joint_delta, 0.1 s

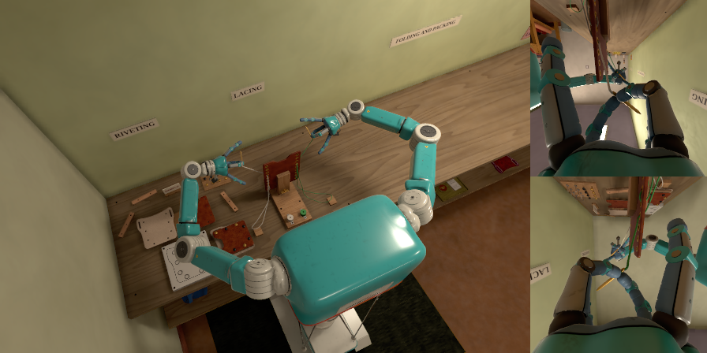R joints 69 62 -65 84 -22 55 53, 523 -150 282, 1 95 -31, -73 22 65, 0, tips 0 -6 111, 80 0 120, 0 7 112, -81 0 120. L joints 49 45 -23 82 121 -75 -106, 524 159 280, 0 -95 -32, 72 22 -65, 0, tips 0 6 111, 87 0 116, 0 -7 111, -81 0 119. Torso joints 522. Base. Camera -244 330 1379, 51 -17 -84, -40 -92 -5

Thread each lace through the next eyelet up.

R490520560504475540353500t500503497i500500500m500494496r500500499 L509509545505497465336500t500497497i496500502m500505496r501500500 B500500500
